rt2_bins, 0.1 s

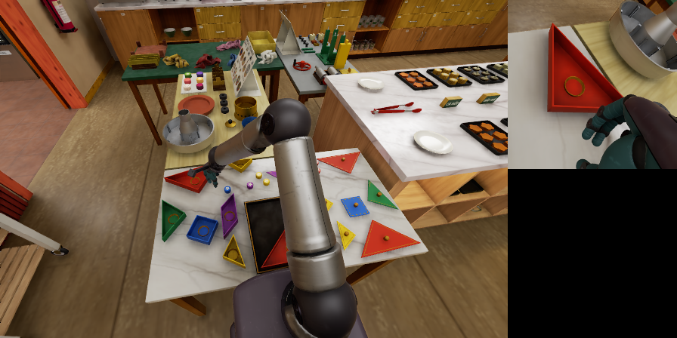R 589 231 84, -15 -5 -99, 89 43 -16, 23, tips 15 28 124, 24 66 125, 6 66 125, -10 40 66, -22 39 59. Base. Camera 19 142 825, 64 -10 -76, -16 -99 0

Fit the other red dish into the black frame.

0 142 139 128 128 127 123 194 128 128 128 128 128 128 128 128 128 128 128 128 128 128 128 128 128 128
